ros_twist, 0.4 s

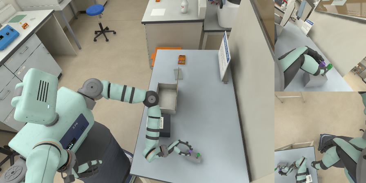R 334 -63 1170, 51 59 -63, -36 -51 -78, 39, tips 12 13 104, 18 65 105, 3 65 105. L 608 221 883, 99 0 -11, 0 -100 0, 17, tips 13 -24 104, 18 -53 105, 4 -54 105. Base. Camera 611 -78 1762, -39 49 -78, 88 46 -16

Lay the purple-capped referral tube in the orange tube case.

right_twist: {linear: {x: 0.000, y: 0.000, z: 0.000}, angular: {x: 0.00, y: 0.00, z: 0.00}}
right_gripper: {position: 0.040}
right_thumb: {thumb_x: 0.000, thumb_y: 0.000, thumb_z: 0.000}
right_index: {index_x: 0.000, index_y: 0.000, index_z: 0.000}
right_middle: {middle_x: 0.000, middle_y: 0.000, middle_z: 0.000}
left_twist: {linear: {x: 0.000, y: 0.000, z: 0.000}, angular: {x: 0.00, y: 0.00, z: 0.00}}
left_gripper: {position: 0.000}
left_thumb: {thumb_x: 0.000, thumb_y: 0.002, thumb_z: 0.000}
left_index: {index_x: 0.000, index_y: 0.008, index_z: 0.000}
left_middle: {middle_x: 0.000, middle_y: -0.002, middle_z: 0.001}
cmd_vel: {linear: {x: 0.000, y: 0.000}, angular: {z: 0.000}}
